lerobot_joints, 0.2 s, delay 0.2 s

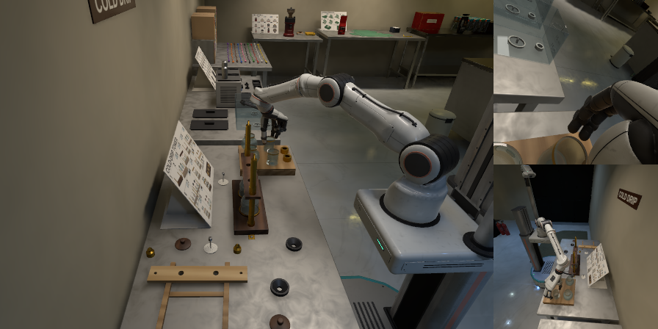R joints 57 68 48 -61 70 74, 391 -729 115, 0 0 -100, -64 -77 0, 72, tips 21 20 176, 34 113 178, 9 113 178, -14 57 93, -30 55 85. Torso joints 553. Base. Camera 618 702 840, -7 -85 -53, -100 6 3
{"j1.pos": 56.8, "j2.pos": 68.0, "j3.pos": 47.7, "j4.pos": -61.3, "j5.pos": 70.2, "j6.pos": 74.3, "grip.pos": 53, "thumb_x.pos": 20.8, "thumb_y.pos": 19.9, "thumb_z.pos": 176.3, "index_x.pos": 33.6, "index_y.pos": 112.8, "index_z.pos": 178.1, "middle_x.pos": 9.4, "middle_y.pos": 113.3, "middle_z.pos": 178.1, "ring_x.pos": -14.0, "ring_y.pos": 56.9, "ring_z.pos": 93.4, "little_x.pos": -30.3, "little_y.pos": 55.2, "little_z.pos": 84.6, "t1.pos": 552.5, "forward.pos": 0.0, "left.pos": 0.0, "turn_left.pos": 0.0}

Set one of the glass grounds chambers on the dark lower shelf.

{"j1.pos": 56.7, "j2.pos": 68.9, "j3.pos": 47.5, "j4.pos": -61.5, "j5.pos": 69.4, "j6.pos": 75.3, "grip.pos": 53, "thumb_x.pos": 20.8, "thumb_y.pos": 19.8, "thumb_z.pos": 176.3, "index_x.pos": 33.6, "index_y.pos": 113.5, "index_z.pos": 178.1, "middle_x.pos": 9.3, "middle_y.pos": 113.3, "middle_z.pos": 178.1, "ring_x.pos": -14.1, "ring_y.pos": 56.9, "ring_z.pos": 92.8, "little_x.pos": -29.7, "little_y.pos": 55.0, "little_z.pos": 84.1, "t1.pos": 552.7, "forward.pos": 0.0, "left.pos": 0.0, "turn_left.pos": 0.0}
